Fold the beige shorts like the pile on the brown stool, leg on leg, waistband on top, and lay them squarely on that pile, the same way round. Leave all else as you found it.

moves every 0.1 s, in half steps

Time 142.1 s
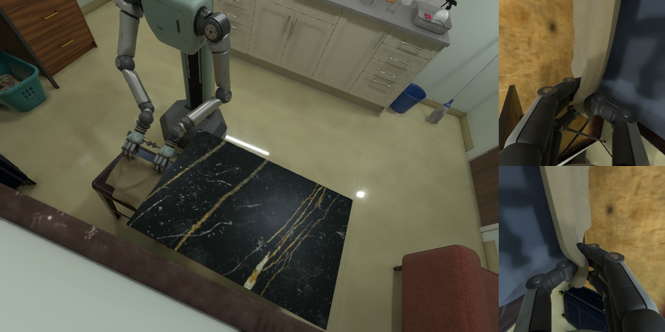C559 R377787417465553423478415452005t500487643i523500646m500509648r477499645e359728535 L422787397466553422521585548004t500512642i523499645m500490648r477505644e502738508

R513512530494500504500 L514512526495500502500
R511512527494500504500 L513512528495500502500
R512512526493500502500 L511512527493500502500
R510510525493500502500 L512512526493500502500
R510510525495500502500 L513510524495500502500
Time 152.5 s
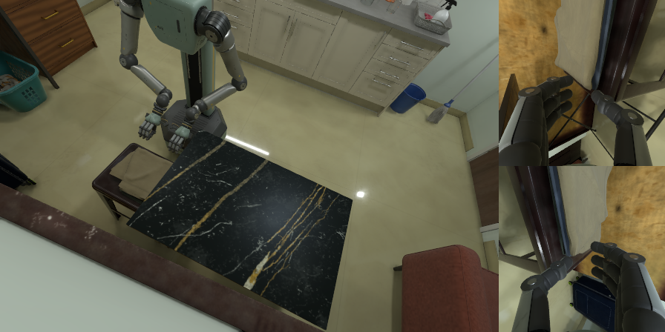C559 R393787453466555424478416450028t500476645i523522646m500522646r477522646e357735551 L438788433466554423522584549029t500524645i523478646m500478646r477478646e524734534

R488460515510500495500 L493460512510500495500
R484462515510502495500e472488494 L492460510510500495500
R481462510510502495500 L488462509510500495500
R480464508512500496500 L487464506513500494500
R480464508512500496500 L488464504513500494500
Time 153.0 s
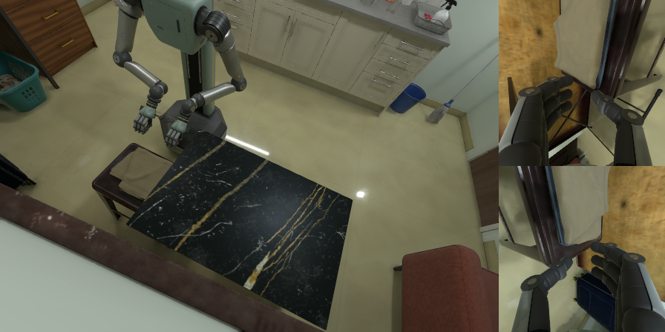C559 R388776457469565431473424441028t500476645i523522646m500522646r477522646e350732550 L435777436469565431527576559029t500524645i523478646m500478646r477478646e523735533

R481466506510500495500 L489464502510500495500
R482464504513500494500 L487462500510500495500
R482464502513500494500 L487464500513500494500
R485464501512500496500e471476475 L490466498513500494500
R487464500512500496500e468472471 L491464497513500494500
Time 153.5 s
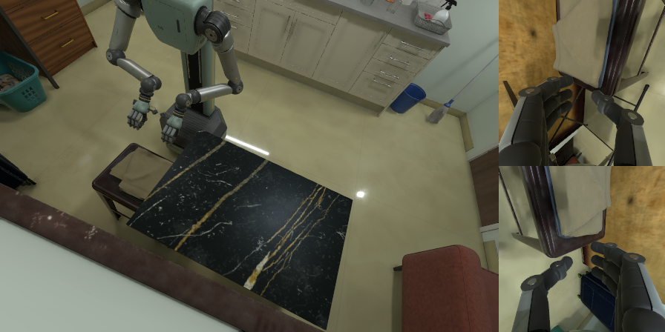C559 R384767458472574439470433432028t500476645i523522646m500522646r477522646e343727547 L432767436472574438530568567029t500524645i523478646m500478646r477478646e518737528

R489466496512502496500e474482482 L491466495513498494500
R491468495511502493500e488490493 L493466495511500493500
R495466496510500495500e498496495 L496468494510500495500
R497468497510500495500 L496470494510500495500
R498468493510500495500 L496470494510500497500
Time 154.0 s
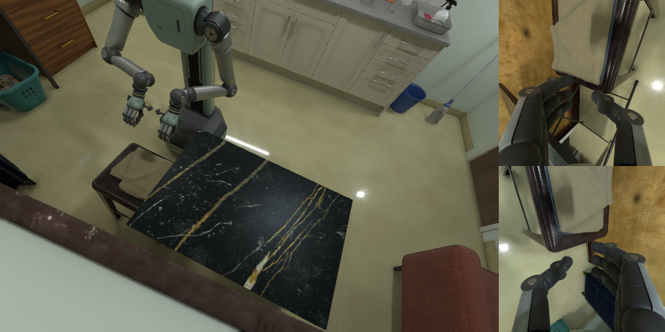C559 R382759456476581447466442426028t500476645i523522646m500522646r477522646e339724543 L431759434476581447533558574029t500524645i523478646m500478646r477478646e509739522

R496472492510500497500 L496470492510500497500
R496472492508500496500 L495470492508500496500
R496472492508500496500 L496474492508500496500
R496472492508500496500 L496474492508500496500
R496474494506500496500 L496474492506500496500
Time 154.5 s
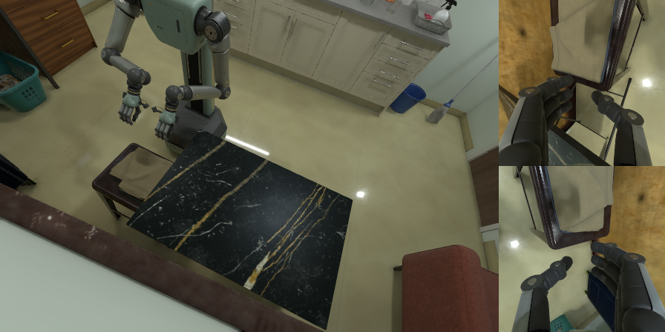C559 R381752454479586453465449422028t500476645i523522646m500522646r477522646e341722540 L430752432479586453535551578029t500524645i523478646m500478646r477478646e499741518

R496476494505500498500 L496476492506500496500
R498478493505500498500 L496478494505500498500
R496480492505500498500 L496478494505500498500
R496480494505500498500 L496480492505500498500
R496480494505500498500 L496482492505500498500
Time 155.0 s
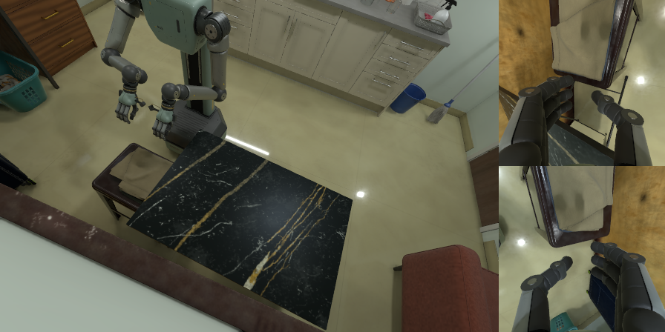C559 R380747452481588457464453419028t500476645i523522646m500522646r477522646e342721536 L429747430481588457536547580029t500524645i523478646m500478646r477478646e494740511

R498482495 L498484495
R499486496503500499500 L498486495503498499500
R497488497503502499500 L499488497503498499500
R498494499 L498492499
hold
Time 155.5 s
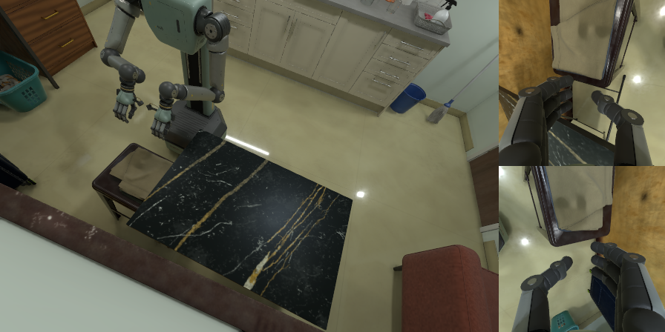C559 R379744450482590460463456418028t500476645i523522646m500522646r477522646e343720534 L428744428482590460536544582029t500524645i523478646m500478646r477478646e491739507

hold
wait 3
R497498501
L499500502
hold
hold
